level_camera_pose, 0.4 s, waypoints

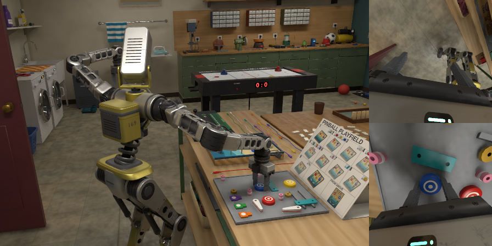R 316 723 1247, 0 100 0, 56 0 -83, 52. L -414 389 1955, 0 100 0, 76 0 -66, 110. Base. Camera 748, -1 32 95, 100 3 0
R579681562500600500556500417052 L397597739500600500576500434110 B500500500

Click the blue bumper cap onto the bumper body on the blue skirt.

R579677564500600500556500417043
